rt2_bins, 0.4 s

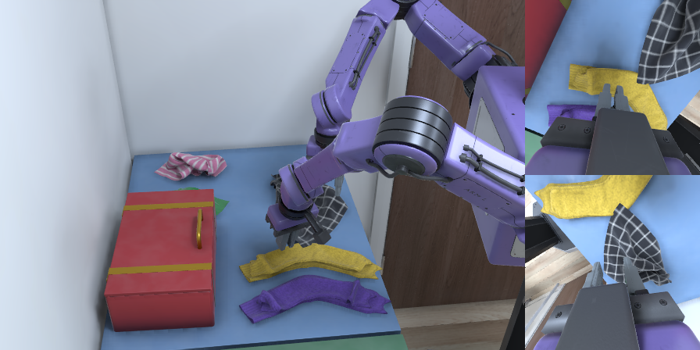R 420 -117 118, 0 0 -100, 99 -15 0, 40. L 506 19 68, 16 -25 -95, -85 -53 0, 10. Base. Camera 435 950 890, 10 -82 -57, -99 -11 -2

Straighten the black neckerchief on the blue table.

0 155 81 128 129 128 144 147 103 109 123 122 124 116 243 128 128 128
